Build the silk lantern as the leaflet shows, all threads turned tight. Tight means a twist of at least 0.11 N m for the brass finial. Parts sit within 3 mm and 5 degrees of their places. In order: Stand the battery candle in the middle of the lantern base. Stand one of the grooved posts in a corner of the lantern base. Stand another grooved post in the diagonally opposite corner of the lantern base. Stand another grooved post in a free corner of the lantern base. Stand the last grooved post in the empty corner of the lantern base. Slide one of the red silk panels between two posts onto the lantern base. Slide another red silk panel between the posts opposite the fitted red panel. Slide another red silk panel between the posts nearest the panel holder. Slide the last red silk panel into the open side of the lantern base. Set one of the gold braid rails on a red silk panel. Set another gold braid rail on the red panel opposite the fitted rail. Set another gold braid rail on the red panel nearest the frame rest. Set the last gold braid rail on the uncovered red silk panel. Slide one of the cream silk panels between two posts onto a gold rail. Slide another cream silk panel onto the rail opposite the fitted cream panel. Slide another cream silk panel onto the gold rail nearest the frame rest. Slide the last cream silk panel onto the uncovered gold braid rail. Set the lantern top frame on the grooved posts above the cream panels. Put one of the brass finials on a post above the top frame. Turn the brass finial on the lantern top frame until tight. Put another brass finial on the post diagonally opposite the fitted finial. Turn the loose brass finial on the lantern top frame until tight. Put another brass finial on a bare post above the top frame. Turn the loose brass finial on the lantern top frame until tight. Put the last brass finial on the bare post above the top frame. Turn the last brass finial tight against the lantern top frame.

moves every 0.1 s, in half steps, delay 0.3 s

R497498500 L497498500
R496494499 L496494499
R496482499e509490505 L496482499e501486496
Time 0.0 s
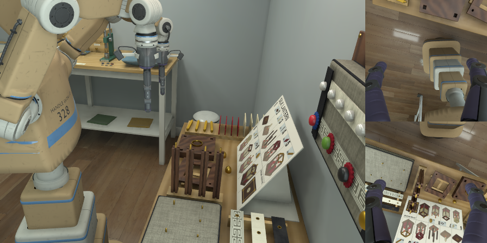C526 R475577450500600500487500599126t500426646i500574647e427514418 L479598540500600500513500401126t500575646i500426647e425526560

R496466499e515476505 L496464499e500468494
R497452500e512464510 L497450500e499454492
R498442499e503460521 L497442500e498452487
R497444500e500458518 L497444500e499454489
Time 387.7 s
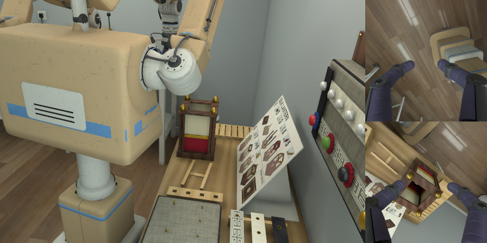C526 R487578521500600500454500589069t500457646i500543647e518500474 L406595554499600500584500446037t500527646i500474646e357508536

done
